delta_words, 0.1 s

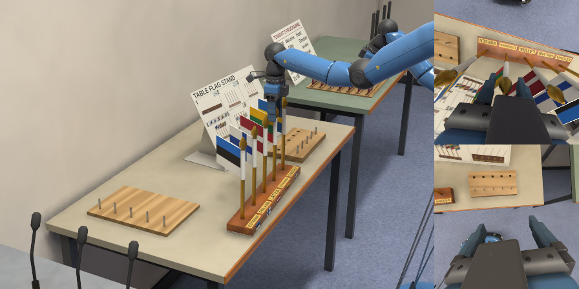R 552 772 2418, -33 90 28, 37 -15 92, 94. L 195 816 2110, 1 100 -1, -40 -1 -92, 46. Base. Camera 1865, 0 40 92, 100 1 0

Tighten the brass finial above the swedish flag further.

R right 1 L right 1 up 13 tipaway 0 B500500500
